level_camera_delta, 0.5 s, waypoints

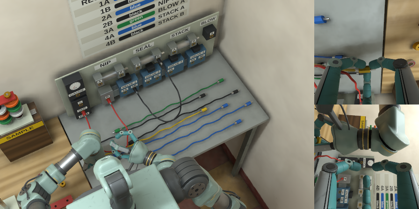R -183 1524 737, -89 0 46, 21 -90 39, 29, tips 0 -23 133, 20 11 133, -20 11 133. L -273 1697 726, -5 99 10, -62 4 -78, 13, tips 0 15 129, 12 -4 129, -15 -7 131. Base. Camera 1761, -1 86 51, 100 1 0

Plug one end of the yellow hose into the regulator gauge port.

R500500500500500500499t500500500i500500500m500500500 L507442477517523506487t500497498i493499496m511507492 B500501500
